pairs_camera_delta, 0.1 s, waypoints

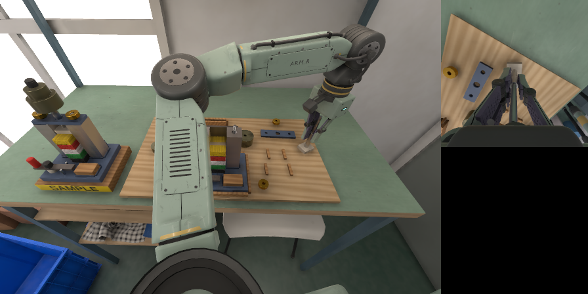R 277 -36 553, 0 68 73, 46 65 -61, 12. Base. Head -17 47. Camera 452, 0 -68 -73

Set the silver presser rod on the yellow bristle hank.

position x=+0 y=-6 z=-8 rotation rx=-0.3 ry=+0.5 rz=+0.6 grip=-12 | base forward=+0 left=+0 turn_left=+0.0 | head pan=+0.2 tilt=+0.0
